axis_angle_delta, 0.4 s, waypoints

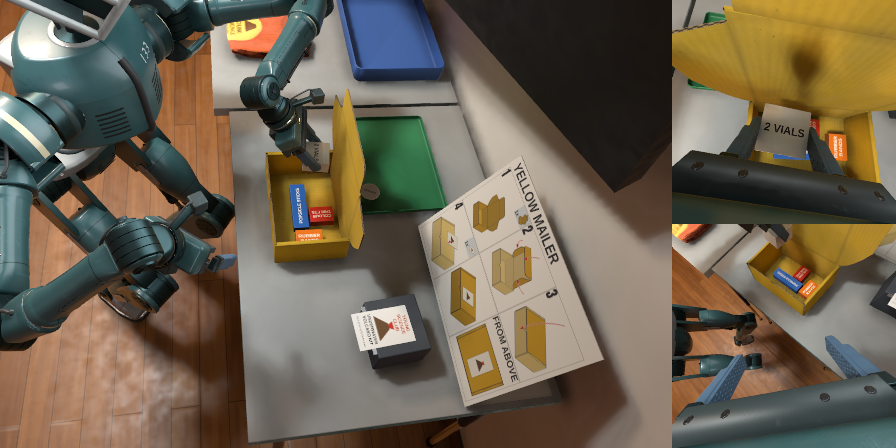R 429 -192 231, 1 57 -82, 100 0 1, 110. L 465 158 142, 50 27 -82, 48 -88 0, 60. Base. Camera 767 -522 1060, -16 50 -85, 87 48 12

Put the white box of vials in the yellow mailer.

right position: 0.0 0.0 0.0
left position: 2.1 0.2 -1.4; rotation: -0.01 -0.02 1.00 8.0; gripper: 5.0
